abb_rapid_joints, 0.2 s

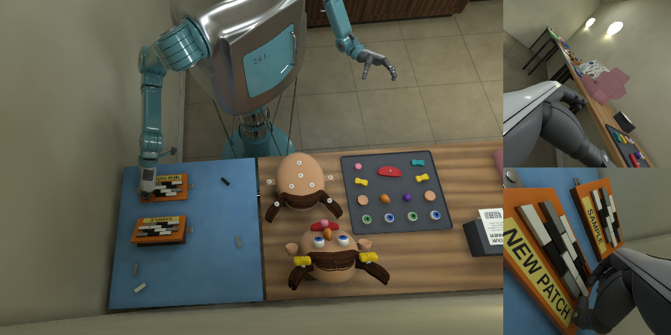R joints -47 3 42 116 1 -43 8, 63 -569 14, -28 -36 -89, 80 -59 -1, 10, tips 17 28 106, 18 63 107, 7 44 67. L joints -36 41 -7 83 38 47 92, 302 410 79, 77 -63 0, -63 -77 2, 96, tips 15 12 123, 21 -106 124, 4 -106 125. Torso joints 437. Base. Camera 648 -445 1114, -33 20 -92, 63 77 -6
T_ROB_R: MoveAbsJ [-47.5,3.0,42.1,115.7,0.8,-42.5,8.1], vmax, fine, tool0;
T_ROB_R: g_MoveTo 10.2;
T_ROB_R: Set_thumb [17.4,28.4,106.5];
T_ROB_R: Set_index [17.7,63.1,107.5];
T_ROB_R: Set_middle [6.7,44.1,66.6];
T_ROB_L: MoveAbsJ [-35.9,40.8,-6.6,82.9,38.4,47.4,92.4], vmax, fine, tool0;
T_ROB_L: g_MoveTo 96.0;
T_ROB_L: Set_thumb [15.1,11.9,123.1];
T_ROB_L: Set_index [21.2,-105.6,124.3];
T_ROB_L: Set_middle [4.1,-106.2,125.3];
Set_torso [436.6];
Set_base [0.0,0.0,0.0];

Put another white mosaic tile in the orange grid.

T_ROB_R: MoveAbsJ [-47.5,3.0,42.2,115.8,0.8,-42.6,8.1], vmax, fine, tool0;
T_ROB_R: g_MoveTo 10.1;
T_ROB_R: Set_thumb [17.3,29.0,106.0];
T_ROB_R: Set_index [17.6,63.5,107.5];
T_ROB_R: Set_middle [6.7,44.1,72.2];
Set_base [-0.1,-0.1,0.0];
